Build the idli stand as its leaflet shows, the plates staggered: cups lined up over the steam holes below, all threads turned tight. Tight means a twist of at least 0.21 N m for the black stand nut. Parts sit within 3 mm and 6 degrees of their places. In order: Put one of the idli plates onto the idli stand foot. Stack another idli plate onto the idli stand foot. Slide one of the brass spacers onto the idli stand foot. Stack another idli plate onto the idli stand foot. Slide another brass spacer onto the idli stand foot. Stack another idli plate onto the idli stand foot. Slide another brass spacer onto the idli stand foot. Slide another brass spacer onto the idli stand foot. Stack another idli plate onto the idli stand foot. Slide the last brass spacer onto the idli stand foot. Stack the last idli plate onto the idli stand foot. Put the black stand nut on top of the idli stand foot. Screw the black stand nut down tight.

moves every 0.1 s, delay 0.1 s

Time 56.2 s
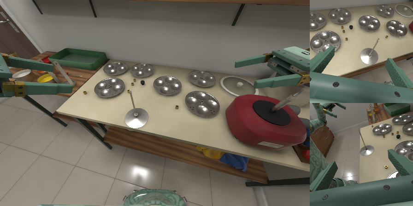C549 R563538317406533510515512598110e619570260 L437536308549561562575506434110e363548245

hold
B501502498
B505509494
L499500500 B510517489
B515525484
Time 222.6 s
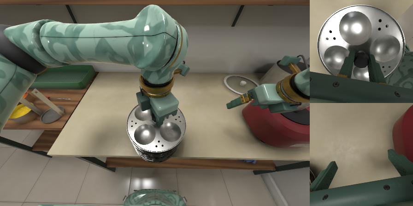C549 R580569311500593537600500500110e635535246 L499565295500600501543500410028e428517306

L500503500500502500500
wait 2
L500501499
L500500499500501500511
hold
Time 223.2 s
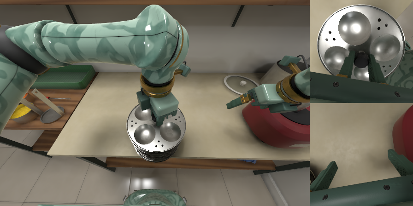C549 R580569311500593537600500500110e635535246 L499565295500600500541500409028e429517306

L500499499
hold
L500499500500499500500
L500499500500493500500
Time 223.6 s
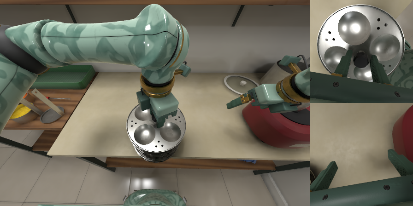C549 R580569311500593537600500500110e635535246 L499565294500600500541500409039e429517306

L500498500500487500500
L499498500500485500500
L499498499500486500500
L499498499500491500500
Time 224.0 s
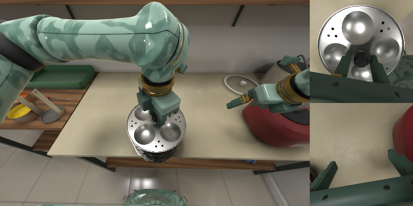C549 R580569311500593537600500500110e635535246 L499564295500600500554500416039e428515306

hold
hold
hold
L500500500500494500500
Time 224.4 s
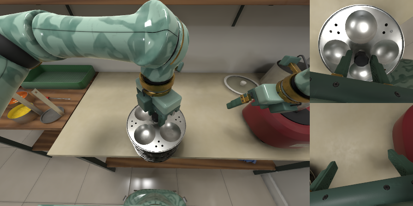C549 R580569311500593537600500500110e635535246 L499564295500600500561500421039e428513305

L500500499500488500461
L500500499500490500500
hold
hold
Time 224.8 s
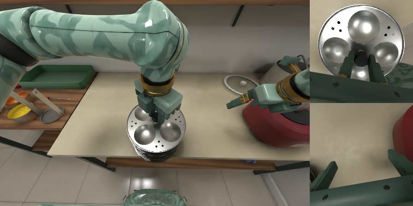C549 R580569311500593537600500500110e635535246 L499564295500600500569500427029e428512305

hold
L500501500500502499500
L500502500500505499500
L499503500500511500500
L499503500500516500500
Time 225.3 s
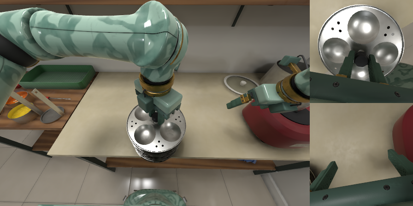C549 R580569311500593537600500500110e635535246 L499564295501600500568500427029e428513305

L499502500500519500500
L499502500500519500500
L499502500500518501500
L499502499501517500500
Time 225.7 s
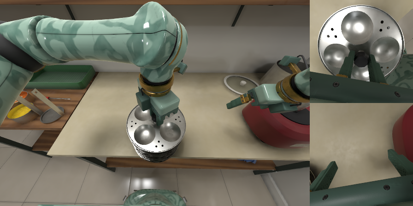C549 R580569311500593537600500500110e635535246 L499564295501600500548500412029e428516306

L500502499500511500500
L500502499500505500500
hold
hold
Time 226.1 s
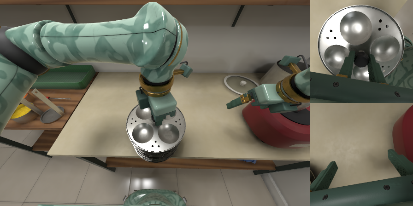C549 R580569311500593537600500500110e635535246 L499564295500600500534500406028e428518306

L500502500500507500500
L500502500500513500500
L500502500500514500500
L500502499500512500500
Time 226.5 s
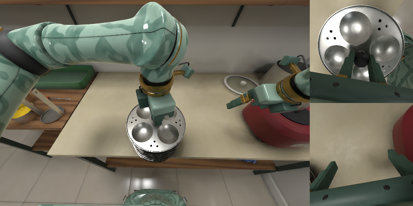C549 R580569311500593537600500500110e635535246 L499564295501600500526500403028e428519306

L500502499500508500500
hold
hold
L500504499500501500500
L500506499
